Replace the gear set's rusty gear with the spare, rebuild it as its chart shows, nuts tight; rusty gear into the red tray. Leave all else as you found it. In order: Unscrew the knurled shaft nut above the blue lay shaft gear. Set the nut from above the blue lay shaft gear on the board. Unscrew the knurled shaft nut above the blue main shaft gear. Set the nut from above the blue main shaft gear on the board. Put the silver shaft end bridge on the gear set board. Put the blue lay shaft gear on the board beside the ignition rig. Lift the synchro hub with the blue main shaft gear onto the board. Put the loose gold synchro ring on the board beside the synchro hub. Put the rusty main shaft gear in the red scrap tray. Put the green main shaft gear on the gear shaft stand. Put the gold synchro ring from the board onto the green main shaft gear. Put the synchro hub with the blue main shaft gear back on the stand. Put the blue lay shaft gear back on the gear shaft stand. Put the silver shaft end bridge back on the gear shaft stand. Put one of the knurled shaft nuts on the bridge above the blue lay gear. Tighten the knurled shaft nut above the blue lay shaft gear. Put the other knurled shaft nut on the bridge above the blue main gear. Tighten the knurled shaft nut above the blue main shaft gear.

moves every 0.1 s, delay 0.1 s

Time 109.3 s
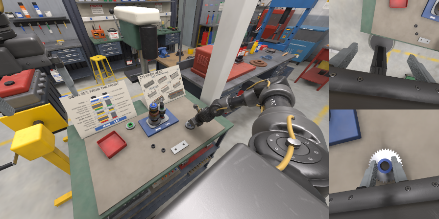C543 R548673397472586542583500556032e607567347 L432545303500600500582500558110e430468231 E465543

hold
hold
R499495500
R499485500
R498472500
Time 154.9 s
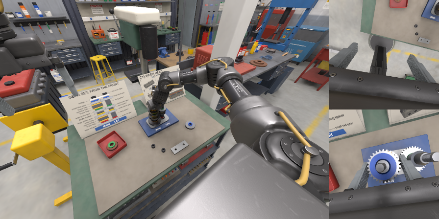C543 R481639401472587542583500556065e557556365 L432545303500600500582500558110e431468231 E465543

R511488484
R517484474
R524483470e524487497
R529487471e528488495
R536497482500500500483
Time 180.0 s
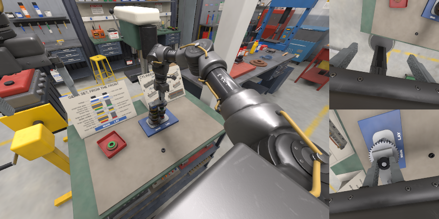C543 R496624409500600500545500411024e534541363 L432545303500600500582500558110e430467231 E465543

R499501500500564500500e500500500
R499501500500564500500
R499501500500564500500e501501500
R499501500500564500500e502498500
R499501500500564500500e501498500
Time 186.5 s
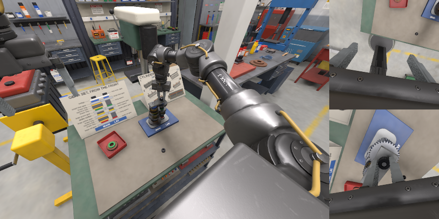C543 R496625409500600500595500468024e534541363 L432545303500600500582500558110e430467231 E465543

R500500500500564500500e498500500
R500500500500563500500e498499500
R500500500500563500500e499499500
R500500500500565500500e498501500
R500500500500564500500e499501500
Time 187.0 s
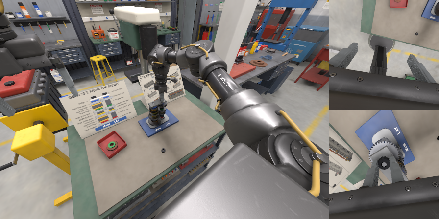C543 R496625409500600500512500401024e535541363 L432546303500600500582500558110e430468231 E465543

R500500500500564500500e499501500
R500500500500564500500e499500500
R500500500500563500500e500500500
R500500500500564500500e500501500
R500500500500564500500e500501500
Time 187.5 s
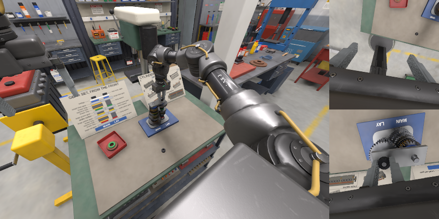C543 R496625409500600500416500446024e534542363 L432546303500600500582500558110e430468231 E465543

R500500500500559500510
R500500500500539500500e500501500
hold
hold
R499500499500496500500
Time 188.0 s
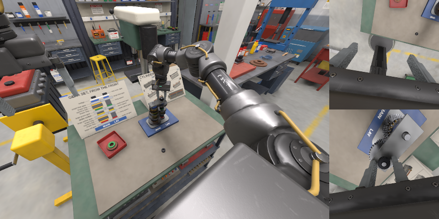C543 R496625409500600500401500511034e534542363 L432545303500600500582500558110e430468231 E465543

R500500499500475500500
R500500500500452500500
R500500500500439500500
R500500500500437500500
R500499499500436500500
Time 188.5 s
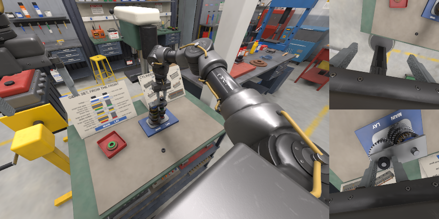C543 R496625409500600500415500448034e534540363 L432545303500600500582500558110e430468231 E465543

R500499499500437500500e499494499
R500499500500437500500e499500500
R500500500500436500500
R500501500500437500500e499500500
R500500500500437500500
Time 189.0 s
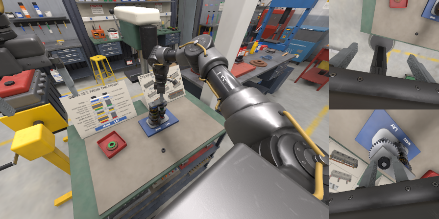C543 R496625409500600500510500400034e534538362 L432545303500600500582500558110e430468231 E465543

R500500500500436500500e500501500
R500499500500437500500e500501500
R500500499500437500500e502504501
R500500500500436500500
R500500500500435500500e500500500
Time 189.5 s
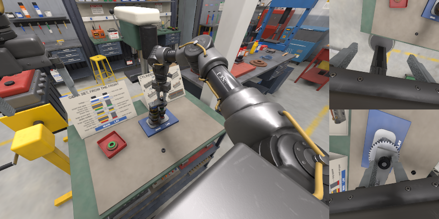C543 R496625409500600500594500465034e534538362 L432546303500600500582500558110e430468231 E465543

R500499500500436500500
R500500499500436500500e501501500
R500499499500436500500e501501500
R500500500500437500500e503504501
R500500501500436500500
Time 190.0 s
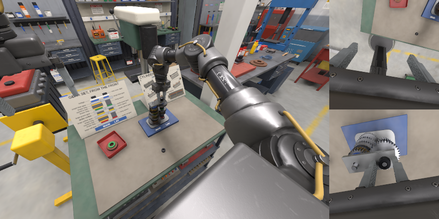C543 R496625409500600500572500570034e534537362 L432545303500600500582500558110e430468231 E465543

R500501500500436500500e500499500
R500499499500436500500e501499500
R500499499500437500500e502500500
R500499500500436500500
R500500500500437500500
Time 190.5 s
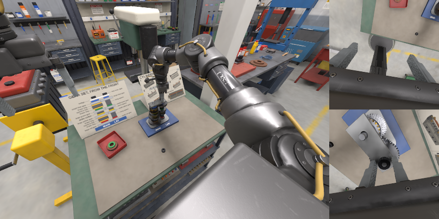C543 R496625409500600500468500595034e534537362 L432545303500600500582500558110e430467231 E465543

R500500500500441500500
R500500499499462500500
R500499500499484500500
hold
R500500500
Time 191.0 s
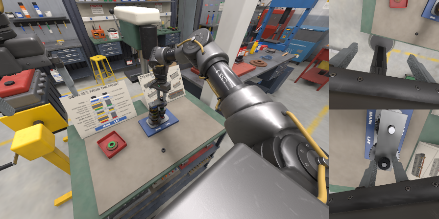C543 R496625409500600500416500553034e532533361 L432545303500600500582500558110e431468231 E465543

hold
R500500499500500500466
hold
hold
R500500500
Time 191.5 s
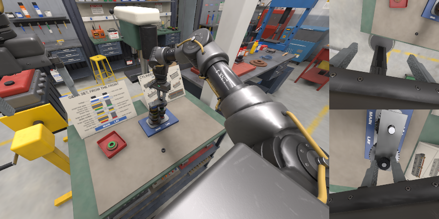C543 R496625409500600500416500554025e532533361 L432545303500600500582500558110e430468231 E465543

hold
hold
R500500500500513500500
R500500500500537500500
R500500500500556500500
R500500500500562500500
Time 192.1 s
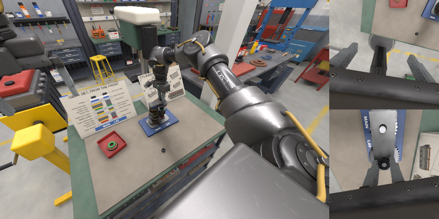C543 R496625409500600500437500578024e533535362 L432545303500600500582500558110e430468231 E465543

R500500500501564500500
R500500500500564500500
R500500500500564500500
R500500500500564500500e500506501
R500500499500564500500
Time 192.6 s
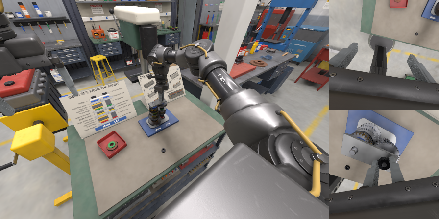C543 R496625409500600500543500590024e534541363 L432545303500600500582500558110e430468231 E465543

R500500499500563499500e500500500
R500500499500564500500e499499500
R500500499500564500500e499500500
R500500499500564500500e499500500
R500500499500563500500e500499500
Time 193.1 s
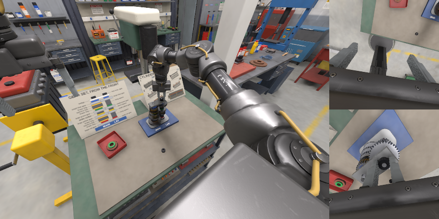C543 R496625409500600500600500500024e534542363 L432546303500600500582500558110e430468231 E465543

R500500499500564500500e500500500
R500500499500564500500e499501500
R499500499500564500500e499501500
R499500499500564500500e499500500
R499500499500563500500e497497499
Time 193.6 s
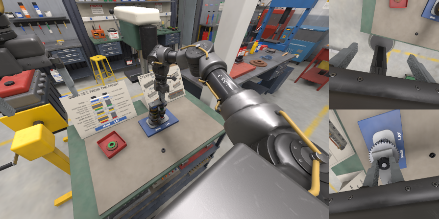C543 R496625409500600500544500410024e535542363 L432546303500600500582500558110e430468231 E465543

R499500499500563500500
R499500500500564500500e500502500
R499500500500565500500e499500500
R499500500500564500500e501499500
R499500500500564500500e500500500
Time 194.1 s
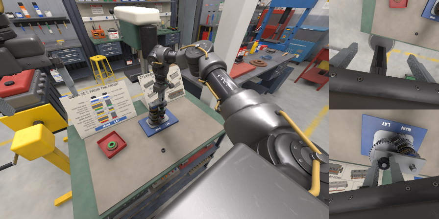C543 R496625409500600500438500421024e534542363 L432545303500600500582500558110e430468231 E465543

R499500500500563500500e500501500
R499500500500564500500
R499500500500550500510
R500500500500527500500
R500500500
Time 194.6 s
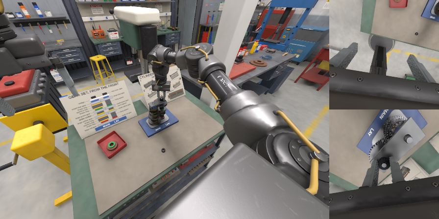C543 R495625409500600500400500509032e534544363 L432545303500600500582500558110e430468231 E465543

hold
R500500500500486500500
R500500500500463500500
R500499500500444500500e502489499
R500499500500437500500
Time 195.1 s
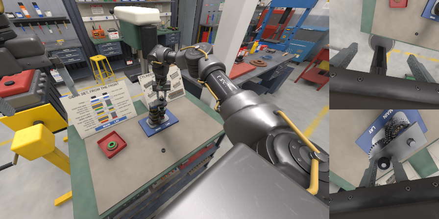C543 R496626409500600500402500479034e534543363 L432545303500600500582500558110e430468231 E465543

R500499500500436500500e500484497
R500500499500436500500
R500499499500436500500e500494499
R500499500500437500500
R501501500500437500500e500502501
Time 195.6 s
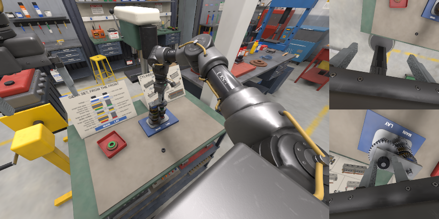C543 R496625409500600500477500403034e534537362 L432545303500600500582500558110e431468231 E465543

R500500500500437500500e500501500
R500500500500436500500e500504501
R500499500500436500500
R500500500500436500500e500500500
R500500499500436500500e500501500
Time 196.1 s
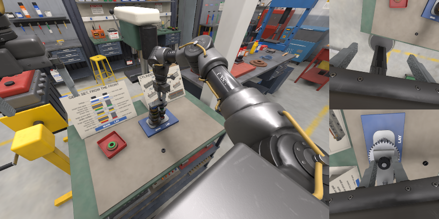C543 R496626409500600500577500436034e534538362 L432546303500600500582500558110e430468231 E465543

R500500500500436500500
R500499500500436500500e500499500
R500500500500437500500e501501500
R500500500500436500500e502504501
R500500500500436500500
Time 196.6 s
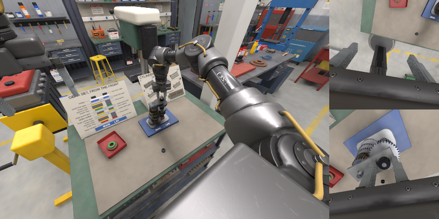C543 R496625409500600500591500542034e534538362 L432545303500600500582500558110e430467231 E465543

R500500500500436500500e500499500
R500500499500436500500e500500500
R500500499500436500500e500500500
R500499500500437500500e500500500
R500499500500436500500
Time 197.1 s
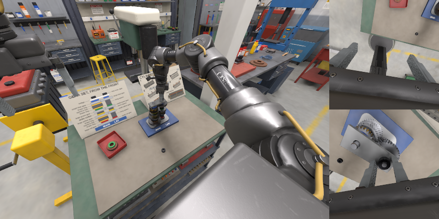C543 R496626409500600500501500600034e534537362 L432545303500600500582500558110e430468231 E465543

R500500500500436500500e499499500
R499500499500436500500
R500500500499451500500
R500499500500474500500
R500499500500492500500
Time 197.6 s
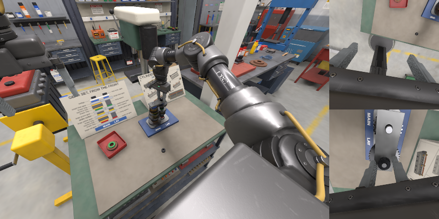C543 R496626409500600500417500556034e533536362 L432546303500600500582500558110e430468231 E465543

hold
hold
R500500500500501500466
R500500500
hold
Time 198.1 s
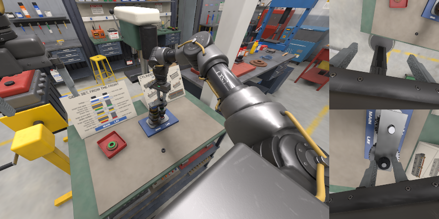C543 R496626409500600500416500554026e533535362 L432546303500600500582500558110e430468231 E465543

hold
R500500500500504500500
R500500500500525500500
R500500500500548500500
R500500500500560500500
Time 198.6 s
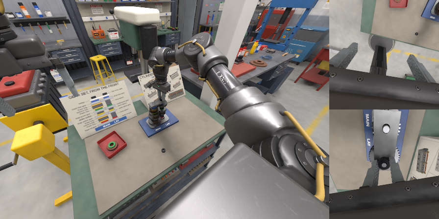C543 R496626409500600500430500572024e533536362 L432546303500600500582500558110e430468231 E465543

R500500500500562500500
R500500500500564500500
R500500500500564500500e500507501
R500500500500564500500
R500500500500564500500e500500500
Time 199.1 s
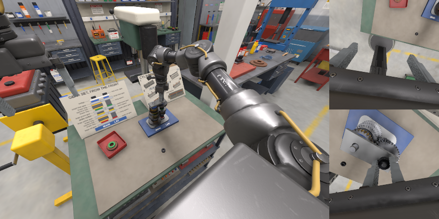C543 R496626409500600500533500595024e534541363 L432545303500600500582500558110e430468231 E465543

R500500500500564500500
R500500500500563500500e500499500
R500500500500563500500e501499500
R500500499500563500500e500499500
R500500499500564500500e499500500
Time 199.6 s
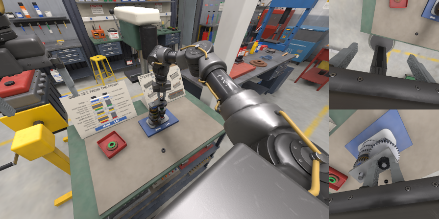C543 R496626409500600500599500512024e534542363 L432546303500600500582500558110e430468231 E465543

R500500499500564500500e499500500
R500500499500564500500e499500500
R500500500500564500500e498502500
R500500500500564500500e499501500
R500500500500564500500e499500500
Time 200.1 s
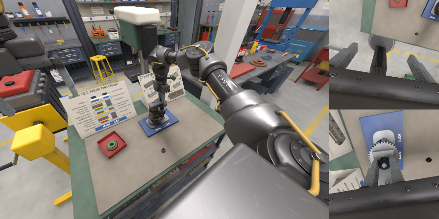C543 R496626409500600500554500416024e535542363 L432546303500600500582500558110e430468231 E465543

R500500500500563500500e500499500
R500500500500564500500e498497499
R500500500500564500500
R500500500500564500500e499501500
R500500500500565500500e499499500
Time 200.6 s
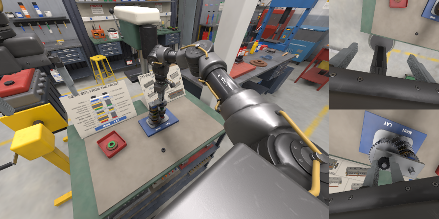C543 R496625409500600500448500415024e534542363 L432545303500600500582500558110e430468231 E465543

R500500500500564500500e500499500
R500500500500564500500e499501500
R500500500500560500510
R500500500500540500500
R500500500500516500500
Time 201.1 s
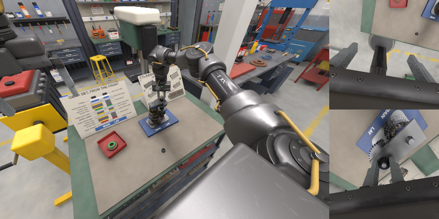C543 R496626409500600500400500506025e534543363 L432546303500600500582500558110e430468231 E465543

hold
R499500499500496500500
R499500499500476500500
R500500500500455500500
R500499500500443500500
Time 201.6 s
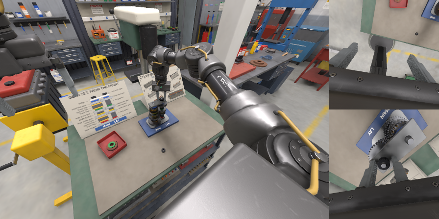C543 R496626409500600500400500491034e534543363 L432546303500600500582500558110e430468231 E465543

R500499500500440500500e500487498
R500500499500441500500
R501500499500441500500
R500500499500441500500e500498500
R500499500500441500500
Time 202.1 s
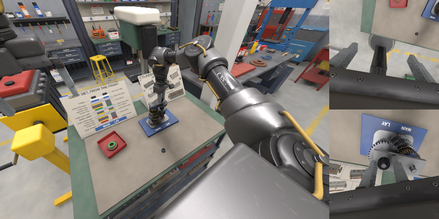C543 R496626409500600500457500410034e534538362 L432546303500600500582500558110e430468231 E465543

R500500500500441500500e498501500
R500499501500441500500e500502500
R500500500500442500500
R500499500500440500500e500500500
R500500499500440500500
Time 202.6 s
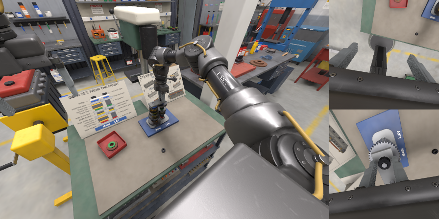C543 R496626409500600500556500417034e534538362 L432545303500600500582500558110e430468231 E465543

R500500499500440500500e500500500
R500500500500441500500e500501500
R500500500500441500500e500501500
R500500500500441500500e501501500
R500499500500445500500
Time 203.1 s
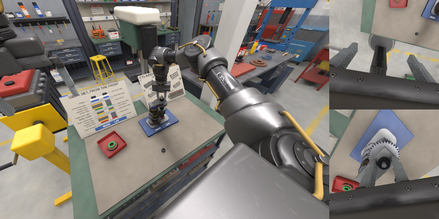C543 R496626409500600500600500507034e534538362 L432545303500600500582500558110e430468231 E465543

R500500500500464500500
R500499500500485500500
R500500499
hold
hold
R500500500500500500466
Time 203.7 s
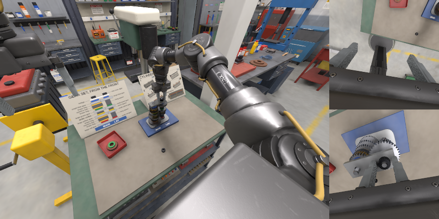C543 R496626409500600500588500548034e533537362 L432545303500600500582500558110e430468231 E465543

hold
hold
hold
hold
hold
R500500500500513500500
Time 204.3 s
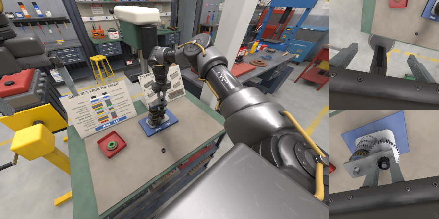C543 R496626409500600500588500548024e533537362 L432545303500600500582500558110e430468231 E465543

R500500500500535500500
R500500500501552500500
R500500500501558500500
R500500500500559500500
R500500500500560500500e501505501
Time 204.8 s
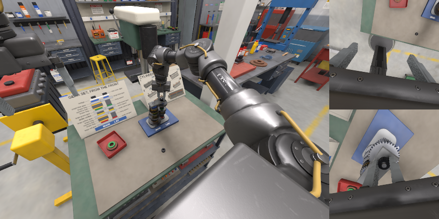C543 R496626409500600500597500477024e534540363 L432545303500600500582500558110e430468231 E465543

R500500500500559500500e501499500
R500500500500558500500
R500500500500559500500e500500500
R500499500500559500500
R500499500500559500500e501499500
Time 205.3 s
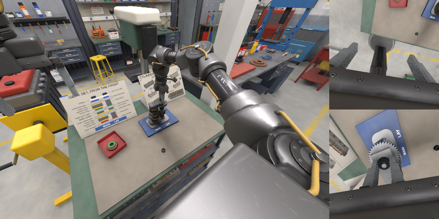C543 R496626409500600500530500405024e534542363 L432545303500600500582500558110e430468231 E465543

R500499500500559500500e501498500
R500499500500560500500e501498500
R500499500500559500500e501499500
R500500500500561500500e501500500
R500500500500562500500e500501500
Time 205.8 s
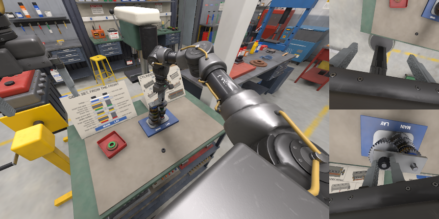C543 R496626409500600500434500425025e535542363 L432546303500600500582500558110e430468231 E465543

R500500500500548500500e500500500
R500500499500527500500
hold
hold
hold
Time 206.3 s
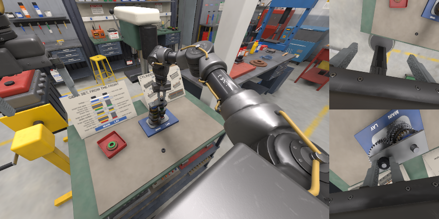C543 R496626409500600500405500470024e535542363 L432546303500600500582500558110e430468231 E465543

R500500500500500500516
hold
hold
hold
R500498500
R500488499500498500500
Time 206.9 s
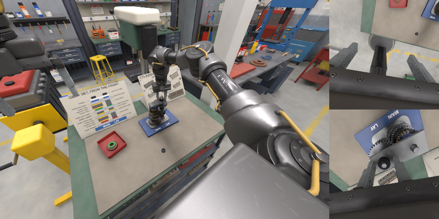C543 R496626409500600500405500470040e535542363 L432546303500600500582500558110e430468231 E465543

R500478498500495500500
R503472494500486500500
R508474487500477500500e518474498
R518485474500468500500e537471498
R527498460500460500500e551477498
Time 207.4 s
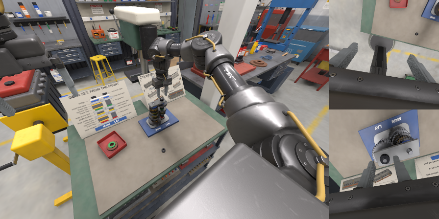C543 R498616405500600501415500448040e539535362 L432546303500600500582500558110e431468231 E465543

R532508450499452500500e557489498
R531512446499444500500e553497497
R522519447499440500500e538504498
R509527451500439500503e519506499
R495535455500439500500e501516504
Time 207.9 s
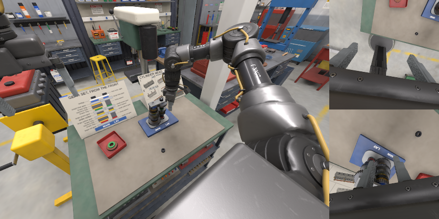C543 R510621381500600501489500401040e563529361 L432545303500600500582500558110e429468231 E465543

R487541456499439499500e488523507
R483544458499439499500e478526508
R484545458500440500500e478533508
R483547456500440501500e474537507
R484549456500443500500e468536505
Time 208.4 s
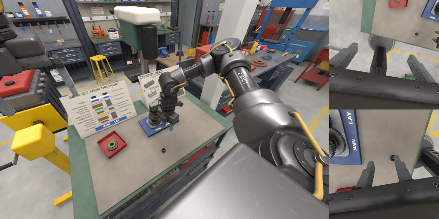C543 R505643358500600501582500443043e558540364 L432546303500600500582500558110e431468231 E465543

R485552462500447500500e465535502
R488551471500454500500
R493543484500467500500e486536499
R498530495500480501500e498530498
R501517500500490501500e504519499
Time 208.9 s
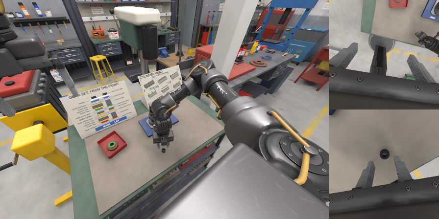C543 R499667344501600500598499518043e543559365 L432546303500600500582500558110e431467231 E465543

hold
R501500500500500500500
hold
hold
hold
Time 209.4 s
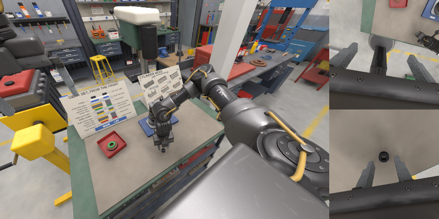C543 R499670344500600500597500523043e543563365 L432545303500600500582500558110e430468231 E465543

R500507500
R500514500
R500518500
R500517500
R500512500
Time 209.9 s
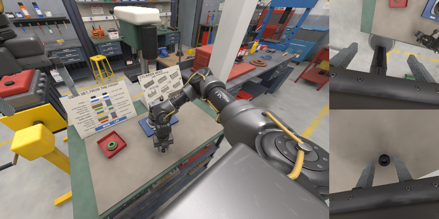C543 R499675344500600500597500523043e542567364 L432545303500600500582500558110e430468231 E465543

R500506500500500500460
R500502499500500500460
R500500499500500500460
R500500500500500500473
R500498500
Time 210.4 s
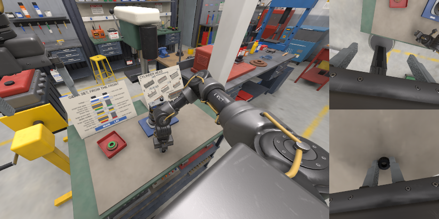C543 R499678344500600500597500523024e542569364 L432545303500600500582500558110e430468231 E465543

R500490500500498500500
R500478500500495500500
R499462502500485500500
R498450506500475500500e503459503
R495442515500464500500e505450502
